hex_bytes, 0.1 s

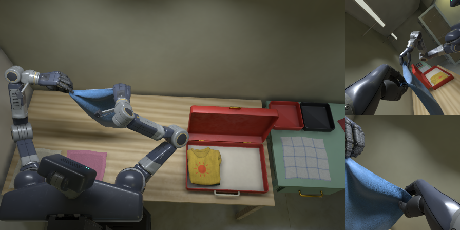R -221 1122 695, -10 89 45, -14 -46 87, 0, tips 15 44 122, 20 59 125, 4 55 124, -12 53 122, -27 54 109. L -456 1118 706, 62 79 -2, -79 62 3, 0, tips 20 -47 122, 22 -60 127, 4 -49 123, -12 -49 122, -28 -51 110. Base. Camera 2450, 2 89 46, 100 -3 0

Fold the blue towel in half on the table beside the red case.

800800800800800800FFF800800800800800800800800800800800800800800800800800800800800800FFF800800800800800800800800800800800800800800800800800800
